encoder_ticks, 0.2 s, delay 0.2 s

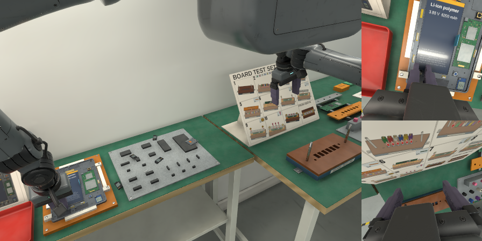R joints -35 10 8 135 3 -100 -1, 238 -351 175, 1 -20 -98, -4 -98 20, 94. L joints 14 81 -81 95 -4 -14 91, 271 521 26, 33 0 -95, 2 -100 0, 15. Torso joints 598. Base. Camera -362 405 587, 78 -38 -49, -46 -89 -6
1654,2159,2133,3579,2079,909,2036,94,2210,2968,1128,3125,1997,1891,3078,15,598,0,0,2048

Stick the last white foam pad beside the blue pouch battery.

1655,2159,2134,3579,2079,908,2036,94,2255,2966,1154,3124,1851,1893,3108,15,598,0,0,2048
